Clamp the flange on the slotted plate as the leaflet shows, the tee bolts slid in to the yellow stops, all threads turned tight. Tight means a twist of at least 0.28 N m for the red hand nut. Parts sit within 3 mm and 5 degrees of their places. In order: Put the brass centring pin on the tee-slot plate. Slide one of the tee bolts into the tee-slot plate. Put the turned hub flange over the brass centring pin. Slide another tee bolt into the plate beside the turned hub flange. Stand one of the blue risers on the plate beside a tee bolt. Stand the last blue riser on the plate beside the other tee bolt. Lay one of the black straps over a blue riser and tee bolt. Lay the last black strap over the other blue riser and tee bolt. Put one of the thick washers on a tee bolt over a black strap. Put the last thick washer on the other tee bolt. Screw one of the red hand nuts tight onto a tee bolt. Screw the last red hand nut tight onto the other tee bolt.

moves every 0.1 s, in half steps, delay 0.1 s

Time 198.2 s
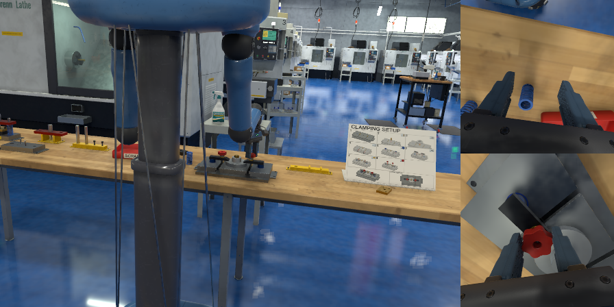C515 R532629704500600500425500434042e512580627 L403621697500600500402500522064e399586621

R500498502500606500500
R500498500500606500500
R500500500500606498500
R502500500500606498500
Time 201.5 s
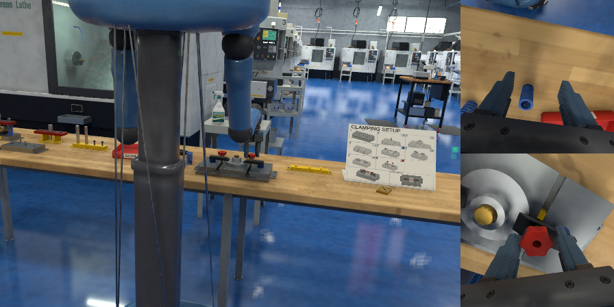C515 R533629704501600500587500550052e512580627 L403621697500600500402500522064e399586621

R500498500500396500500
R500498500500396500500
R500500500500396500500
R500500498500398500500
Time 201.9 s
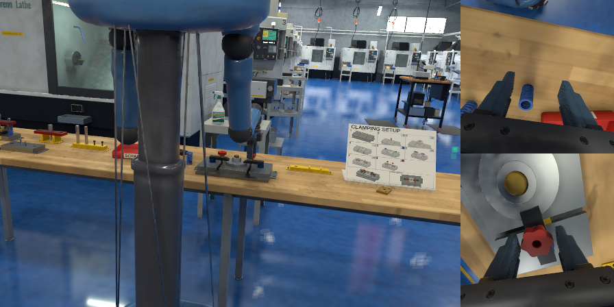C515 R532629704500600500526500597052e512580627 L403621697500600500402500522064e399586621

R500500498500398500500
R500498500500396500500
R500498500500396500500
R500500500500398500500
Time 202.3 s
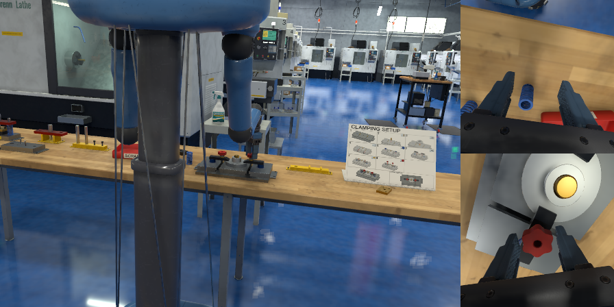C515 R532629704500600500450500586052e512580627 L403621697500600500402500522064e399586621

R500500500500396500500
R500500500500396498500
R500500500500398498500
R500500500500396500500
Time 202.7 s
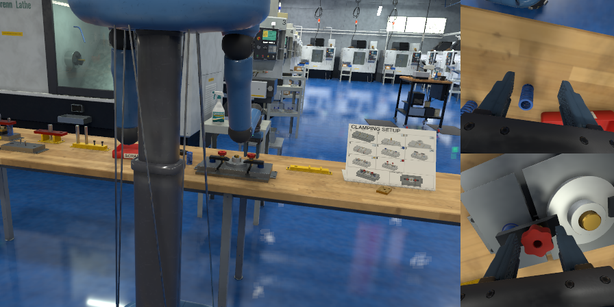C515 R533629704500600500403500526052e512580627 L403621697500600500402500522064e399586621

R500498500500396500500
R500498500500396500500
R500500500500398500500
R500500500500398498500
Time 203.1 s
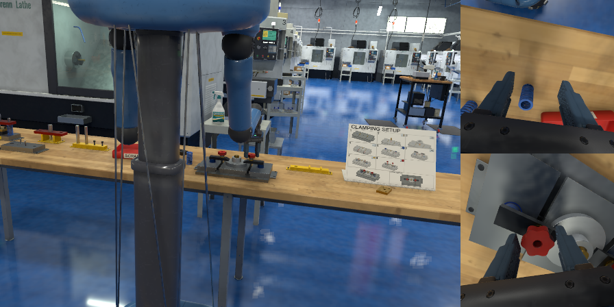C515 R533629704500600500414500449052e512580627 L403621697500600500402500522064e399586621

R500500498500396498500
R500500498500396500500
R500498500500398500500
R500498500500398500500
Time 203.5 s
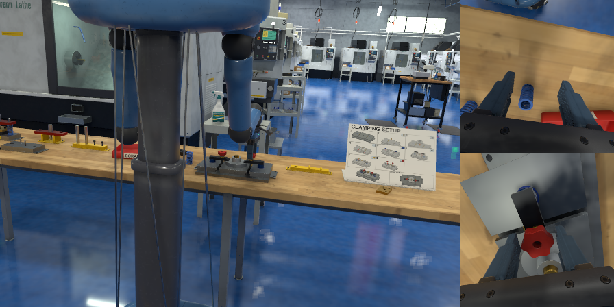C515 R533629704500600500475500403052e512580627 L403621697500600500402500522064e399586621

R500500500500396500500
R500500500500396500500
R500498500500396500500
R500498500500396500500
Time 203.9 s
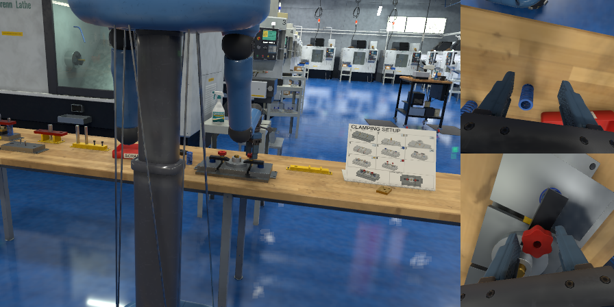C515 R533629704500600500559500419052e512580627 L403621697500600500402500522064e399586621

R500500500500420500500
R500500498500464500500
hold
R500500500500500500500
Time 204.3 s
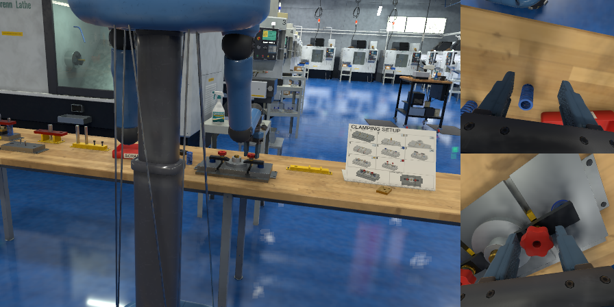C515 R533629704500600500584500445052e513580627 L403621697500600500402500522064e399586621

hold
R500500500500500500481
hold
hold
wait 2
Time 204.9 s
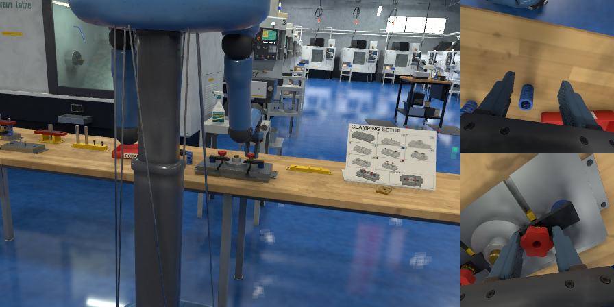C515 R533629704500600500584500445042e513580627 L403621697500600500402500522064e399586621

hold
R498498500500524500500
R498500500500566500500
R500500500500596500500
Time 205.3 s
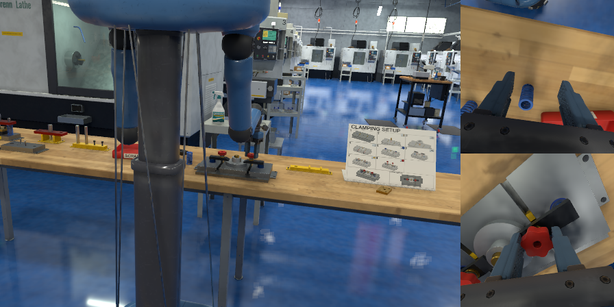C515 R533629704500600500575500434042e512580627 L403621697500600500402500522064e399586621

R500500500500604500500
R500500500500606500500
R500500500502606500500
R500500500502606500500
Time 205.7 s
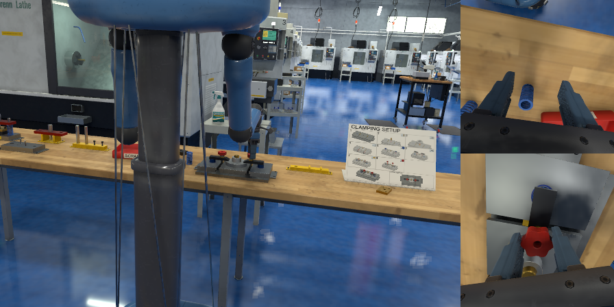C515 R533629704500600500496500400042e512580627 L403621697500600500402500522064e399586621

R500500500500606500500
R500500502500606500500
R500500502500606500500
R500500502500606500500
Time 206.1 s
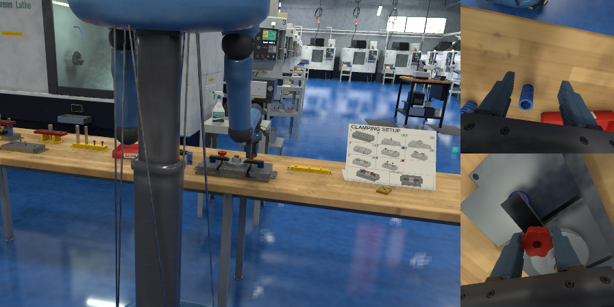C515 R532629704500600500432500426042e512580627 L403621697500600500402500522064e399586621

R500500500502606500500
R500500500502606500500
R500500502500606500500
R500500502500606500500
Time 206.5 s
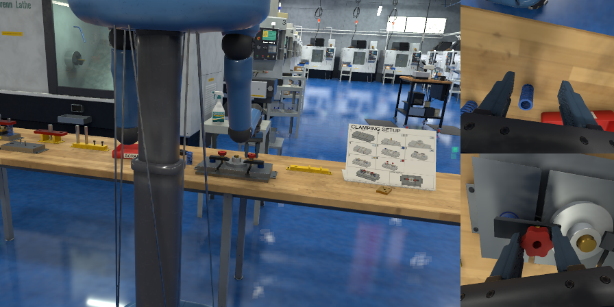C515 R532629704500600500400500498042e512580627 L403621697500600500402500522064e399586621

R500500500500606498500
R502500500500606498500
R502500500502606500500
R502500500502606500500
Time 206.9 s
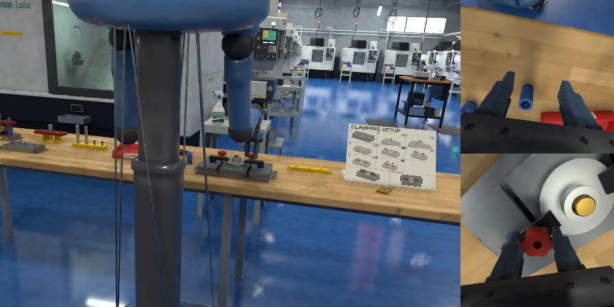C515 R532629704500600500430500571042e512580627 L403621697500600500402500522064e399586621

R502500500500606498500
R502500500500606500500
R502500500500606500500
R500500500500606498500
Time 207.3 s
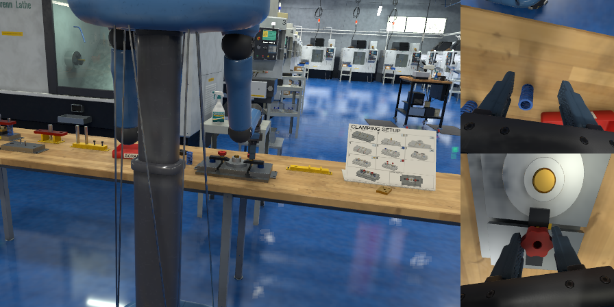C515 R532629704499600500502500600042e512580627 L403621697500600500402500522064e399586621

R500500500500606498500
R502500500500608500500
R502500500500606500500
R500500498500606500500
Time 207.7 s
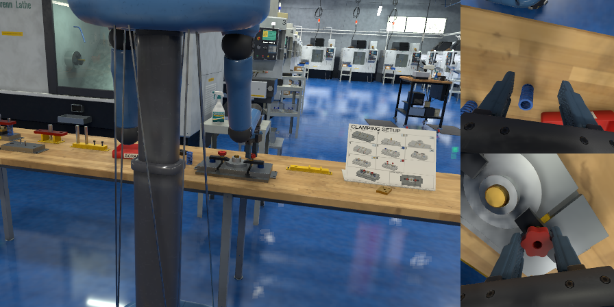C515 R532629704500600500574500567042e512580627 L403621697500600500402500522064e399586621

R500500498500606500500
R500500500500582500500
R500498500500540500500
hold
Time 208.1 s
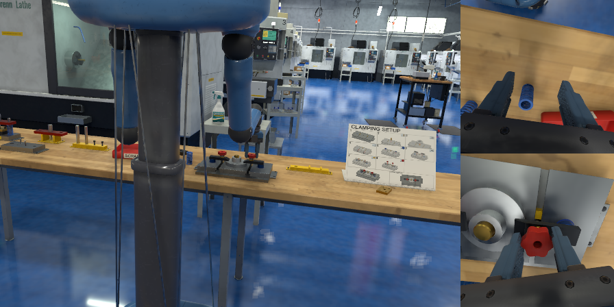C515 R533629704500600500600500507042e512580627 L403621697500600500402500522064e399586621

hold
R500498500500500500510
hold
hold
hold
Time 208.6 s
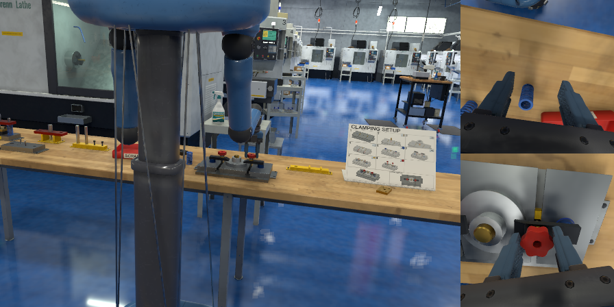C515 R533629704500600500600500506051e512580627 L403621697500600500402500522064e399586621

R500500498500498500500
R500500500500490500500
R500500500500482500500
R500500500500482500500
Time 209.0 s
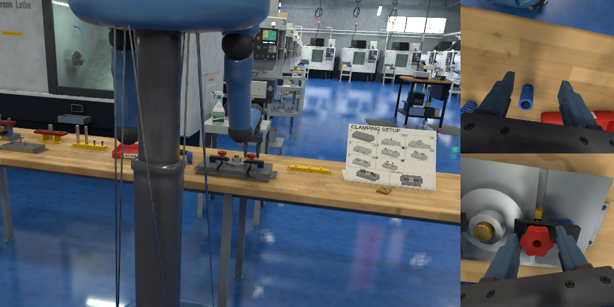C515 R533629704500600500599500513052e512580627 L403621697500600500402500522064e399586621

R500500500500478500500
R500500500500448500500
R500500500500414500500
R500500498500400500500
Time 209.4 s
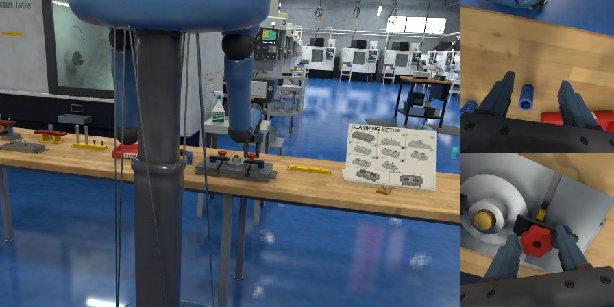C515 R533629704500600500586500550052e512580627 L403621697500600500402500522064e399586621

R500498498500398500500
R500498500500396500500
R500500500500396500500
R500500500500396498500
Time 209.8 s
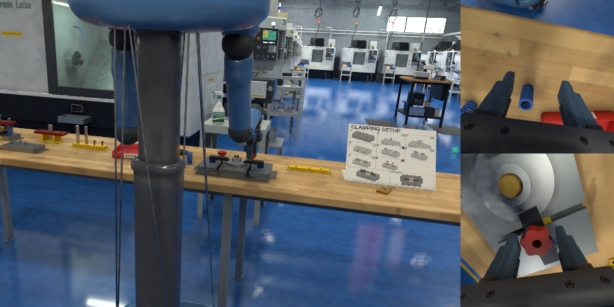C515 R533629704500600500535500594052e512580627 L403621697500600500402500522064e399586621

R500500500500396498500
R500500500500398500500
R500500500500398500500
R500498500500396500500
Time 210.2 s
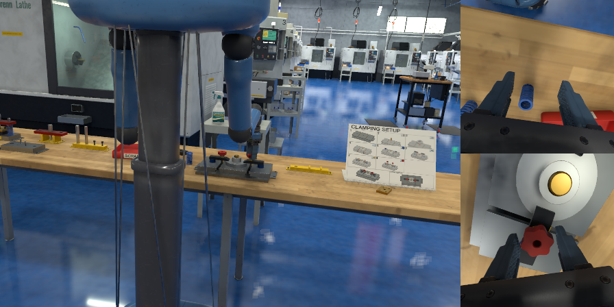C515 R533629704500600500458500591052e512580627 L403621697500600500402500522064e399586621

R500498500500396500500
R500500500500396500500
R500500500500396500500
R500500500500398500500
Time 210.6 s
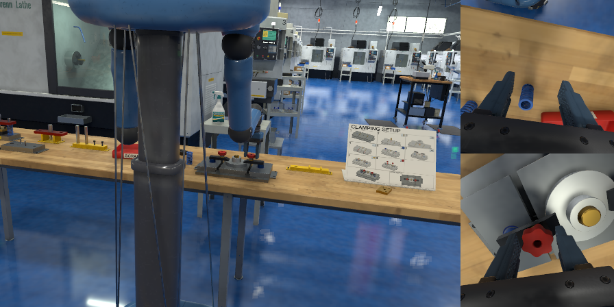C515 R533629704500600500406500534052e512580627 L403621697500600500402500522064e399586621

R500498498500398498500
R500498498500396498500
R498500500500396500500
R500500500500396500500
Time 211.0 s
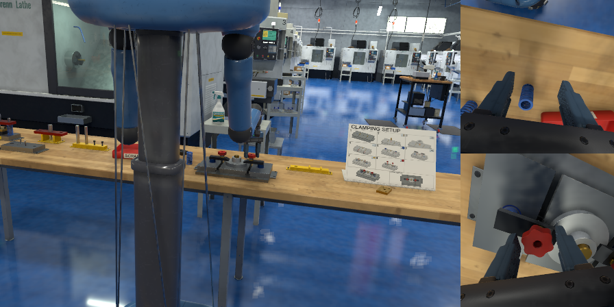C515 R533629704500600500409500458052e512580627 L403621697500600500402500522064e399586621

R500500500500396500500
R500500500500398498500
R500500500500398498500
R500498500500396500500
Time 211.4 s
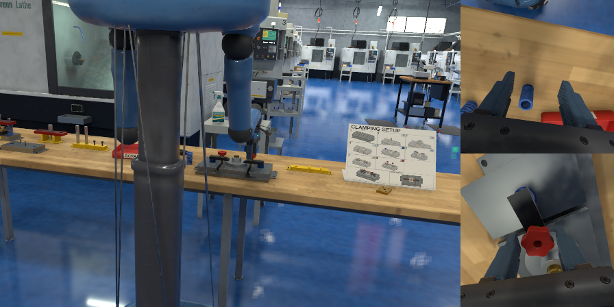C515 R533629704500600500466500406052e512580627 L403621697500600500402500522064e399586621

R500498500500396500500
R500500500500398500500
R500500498500396500500
R500500500500396500500
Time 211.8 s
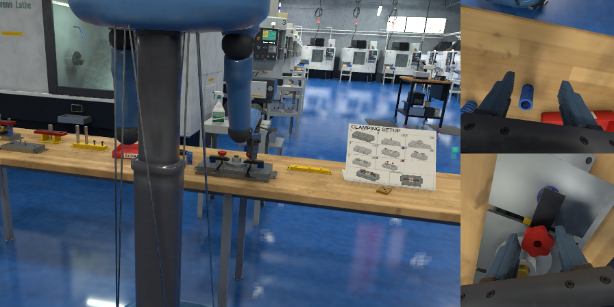C515 R533629704500600500552500414052e512580627 L403621697500600500402500522064e399586621

R500500500500404500500
R500498500500440500500
hold
hold
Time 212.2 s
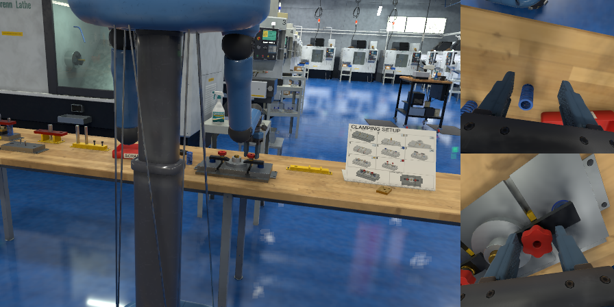C515 R533629704500600500584500446052e512580627 L403621697500600500402500522064e399586621

hold
R500500500500500500481
hold
hold
hold
